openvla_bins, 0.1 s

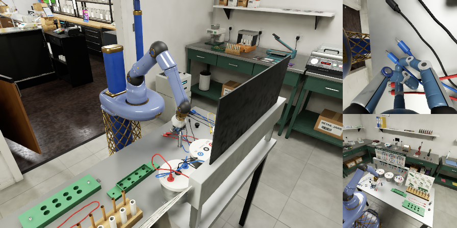R 29 96 1358, -16 53 83, 28 83 -48, 15, tips 0 28 102, 8 2 143, -9 2 143. Base. Camera 794, 2 -86 -51

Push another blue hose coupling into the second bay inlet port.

129 118 122 127 125 122 0 128 128 128 128 128 128 128 128 128 128 128 128
